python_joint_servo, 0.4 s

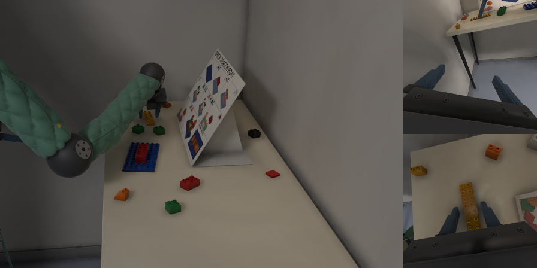R joints 34 11 -47 88 -133 77 -31, 768 123 802, 11 48 -87, 98 -22 0, 50. L joints -55 0 0 132 1 -9 151, 328 243 771, 93 0 -37, -17 -88 -43, 110. Torso joints 785. Base. Camera 189 -1499 1471, 41 82 -40, 90 -43 3
right.servo_j([0.587, 0.198, -0.817, 1.532, -2.322, 1.352, -0.536])
right.gripper.move(0.050)
left.servo_j([-0.951, -0.001, 0.000, 2.310, 0.014, -0.164, 2.640])
left.gripper.move(0.110)
torso.move(0.785)
base.move(0.000, 0.000, 0.000)

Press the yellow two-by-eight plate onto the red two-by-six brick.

right.servo_j([0.580, 0.187, -0.812, 1.517, -2.333, 1.345, -0.547])
left.servo_j([-0.951, -0.001, 0.000, 2.309, 0.014, -0.163, 2.640])
